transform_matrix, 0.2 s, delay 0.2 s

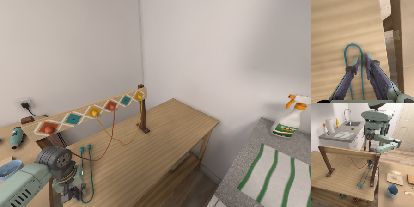R 582 167 770, 0 0 -100, -2 100 0, 19. Base. Camera 238 -37 1360, 78 -35 -51, -41 -91 0
matrix: -1.000 -0.021 0.000 0.582 -0.021 1.000 -0.001 0.167 0.000 -0.001 -1.000 0.770; gripper: 0.019
base: 0.000 0.000 0.000

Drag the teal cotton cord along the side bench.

matrix: -1.000 -0.021 0.000 0.582 -0.021 1.000 0.000 0.166 0.000 0.000 -1.000 0.769; gripper: 0.000
